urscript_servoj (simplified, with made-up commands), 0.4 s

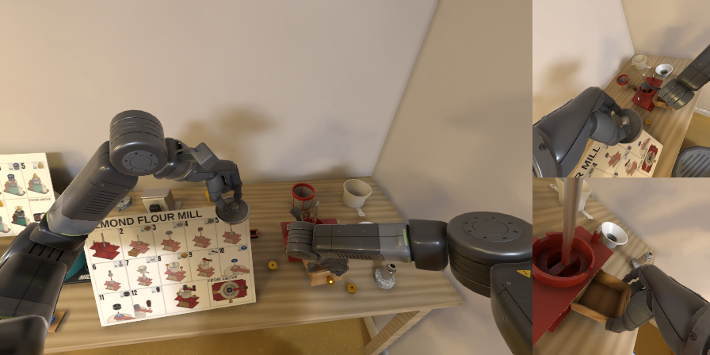R joints 80 9 -114 87 58 -94 153, 456 -66 73, 5 4 -100, 44 -90 -1, 54, tips 14 0 125, 15 93 126, 6 45 63, -10 42 56, -22 41 51. L joints 50 49 -24 132 69 -96 49, 384 173 349, -7 -25 -97, -97 25 0, 7, tips 15 -31 124, 15 -61 126, 7 -45 62, -10 -43 55, -22 -42 51. Torso joints 347. Base. Camera 80 22 691, 75 19 -63, 24 -97 0
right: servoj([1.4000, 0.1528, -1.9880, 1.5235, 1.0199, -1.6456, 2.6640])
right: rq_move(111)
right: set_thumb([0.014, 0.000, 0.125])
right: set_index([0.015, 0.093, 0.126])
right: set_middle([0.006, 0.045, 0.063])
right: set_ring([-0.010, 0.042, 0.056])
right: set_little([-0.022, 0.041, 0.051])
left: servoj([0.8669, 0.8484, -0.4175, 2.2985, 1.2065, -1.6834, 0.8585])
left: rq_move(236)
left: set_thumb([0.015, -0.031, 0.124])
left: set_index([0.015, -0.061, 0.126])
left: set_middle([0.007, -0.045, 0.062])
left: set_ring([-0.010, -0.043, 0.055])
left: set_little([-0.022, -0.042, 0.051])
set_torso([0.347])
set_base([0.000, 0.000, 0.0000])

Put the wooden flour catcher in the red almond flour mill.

right: servoj([1.3753, 0.0795, -1.9600, 1.3876, 1.0509, -1.6792, 2.6799])
right: rq_move(152)
right: set_thumb([0.017, 0.037, 0.122])
right: set_index([0.017, 0.056, 0.123])
right: set_ring([-0.010, 0.042, 0.057])
right: set_little([-0.021, 0.042, 0.051])
left: rq_move(255)
left: set_thumb([0.016, -0.042, 0.121])
left: set_index([0.017, -0.050, 0.122])
left: set_middle([0.006, -0.045, 0.062])
left: set_ring([-0.010, -0.044, 0.055])
left: set_little([-0.021, -0.041, 0.051])
set_base([0.000, 0.000, -0.0001])
